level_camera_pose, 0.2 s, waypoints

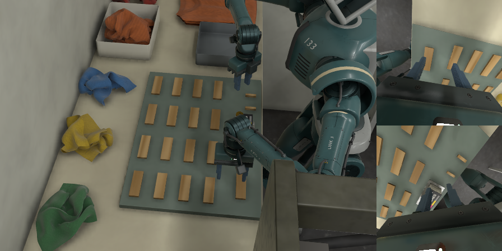R 206 1171 1319, 1 100 0, 78 -1 63, 36. L 150 1210 948, 0 100 0, -99 0 11, 64. Base. Camera 1334, 1 72 69, 100 -2 0
R551793580501600500578499563036 L537803487500600500401500511064 B500500500

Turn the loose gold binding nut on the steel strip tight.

done
